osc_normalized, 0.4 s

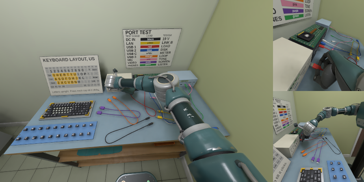R 658 11 41, 39 2 -92, 5 -100 0, 5, tips 18 33 106, 18 59 109, 7 46 62, -10 43 56, -22 42 51. Base. Head -4 45. Camera 136 -7 564, 70 -5 -71, -7 -100 0

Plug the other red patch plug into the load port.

[0.008, 0.002, -0.006, 0.000, 0.000, 0.000, 1.00, 0.000, 0.000, 0.000, 0.000, 0.000, 0.000, 0.000, 0.000, 0.000, 0.000, 0.000, 0.000, 0.000, 0.000, 0.000, 0.000, 0.000, 0.000, 0.000, 0.000]
